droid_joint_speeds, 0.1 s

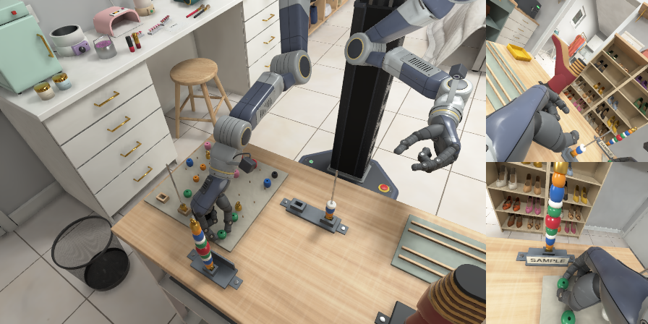R joints -21 51 28 39 -23 -44 37, 727 -76 25, 16 34 -93, 91 -42 0, 9, tips 15 29 124, 15 62 126, 7 44 70, -10 40 62, -21 39 56. L joints 87 -39 -34 120 62 -58 -5, 445 235 172, 78 -60 -18, -61 -79 0, 21, tips 15 -21 125, 15 -72 125, 6 -44 74, -10 -40 66, -22 -39 60. Torso joints 556. Base. Camera 992 237 652, -55 -45 -71, -55 83 -9

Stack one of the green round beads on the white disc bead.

[-0.01, 0.01, 0.00, 0.03, 0.00, -0.03, 0.00, 1.00, 0.000, 0.000, 0.000, 0.000, 0.000, 0.000, 0.001, 0.001, -0.017, 0.000, 0.000, -0.014, -0.006, -0.005, -0.012, 0.00, 0.00, 0.00, 0.00, 0.00, 0.00, 0.00, 0.78, 0.000, 0.000, 0.000, 0.000, 0.000, 0.000, 0.000, 0.000, 0.000, 0.000, 0.000, 0.000, 0.000, 0.000, 0.000, 0.000, 0.000, 0.000, 0.00]
